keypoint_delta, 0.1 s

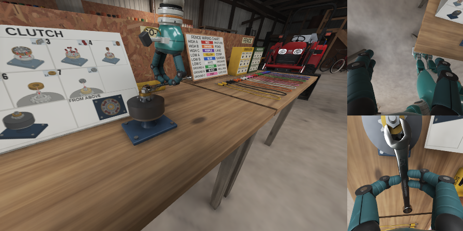R -20 94 371, -8 99 9, -70 -12 70, 11, tips 0 -16 130, 12 12 131, -12 13 131. L -489 -215 -111, 0 100 0, 70 0 72, 126, tips 0 75 145, 12 -74 147, -12 -74 147. Base. Head -46 30. Camera 212, 0 50 87, 100 0 0

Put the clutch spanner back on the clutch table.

R501498496492499510508501494t500512493i500489493m500488492 L500500500 B500500500
